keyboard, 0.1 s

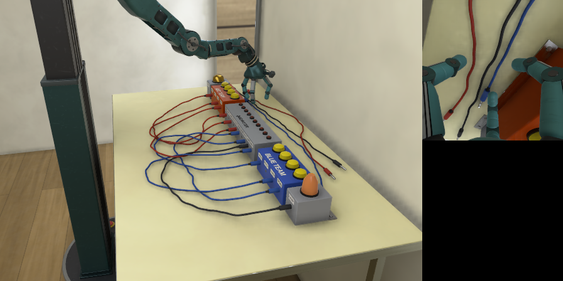R 188 596 1602, 4 100 -4, -97 3 -24, 75, tips 0 -52 152, 36 21 152, -38 22 152. Base. Camera 1417, 0 45 89, 100 1 0

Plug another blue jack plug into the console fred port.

> a1 r1 w2 x20 thumb 0 4 0 index -3 -2 0 middle 3 -2 0
